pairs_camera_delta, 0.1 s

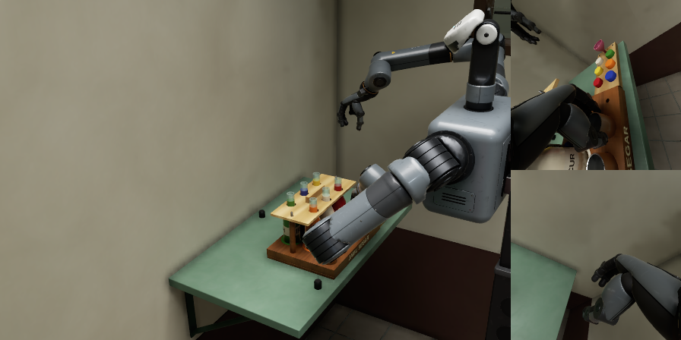R 343 -164 1998, 5 91 41, -65 -28 71, 50, tips 16 13 124, 27 80 125, 6 80 124, -13 40 66. L 330 157 1760, -16 89 43, -7 42 -90, 35, tips 17 -20 124, 26 -72 125, 6 -72 125, -14 -43 56. Base. Camera 960, -5 -91 -41

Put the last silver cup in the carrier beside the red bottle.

R: position x=+0 y=+0 z=+0 grip=-1 thumb thumb_x=+0 thumb_y=+0 thumb_z=+0 index index_x=+0 index_y=+0 index_z=+0 middle middle_x=+0 middle_y=+0 middle_z=+0 ring ring_x=+0 ring_y=+0 ring_z=+0 | L: position x=+0 y=+3 z=+1 rotation rx=+0.0 ry=-0.1 rz=+0.0 grip=-15 thumb thumb_x=+1 thumb_y=-14 thumb_z=-3 index index_x=+0 index_y=+6 index_z=-1 middle middle_x=+0 middle_y=+7 middle_z=-2 ring ring_x=+0 ring_y=+0 ring_z=+0
